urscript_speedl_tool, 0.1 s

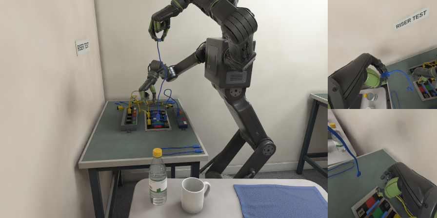R -78 391 1134, 21 94 -28, -81 1 -58, 16, tips 15 25 124, 16 68 125, 6 44 74, -10 40 66, -21 39 59. L -23 45 995, -13 97 19, 97 8 24, 12, tips 14 -31 125, 24 -57 125, 7 -59 125, -10 -43 56, -22 -42 51. Base. Camera 553, 0 35 94, 100 1 0

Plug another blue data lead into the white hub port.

speedl(in_tool([0.000, 0.000, 0.000, 0.00, 0.00, 0.00]), a=5) # right
rq_move(211) # right
set_thumb([0.000, 0.000, 0.000]) # right
set_index([0.000, 0.000, 0.000]) # right
set_middle([0.000, 0.000, 0.000]) # right
set_ring([0.000, 0.000, 0.000]) # right
set_little([0.000, 0.000, 0.000]) # right
speedl(in_tool([0.000, 0.000, 0.000, 0.00, 0.00, 0.00]), a=5) # left
rq_move(255) # left
set_thumb([0.000, 0.000, 0.000]) # left
set_index([0.000, 0.000, 0.000]) # left
set_middle([0.000, 0.000, 0.000]) # left
set_ring([0.000, 0.000, 0.000]) # left
set_little([0.000, 0.000, 0.000]) # left
set_base([0.000, 0.000, 0.00])
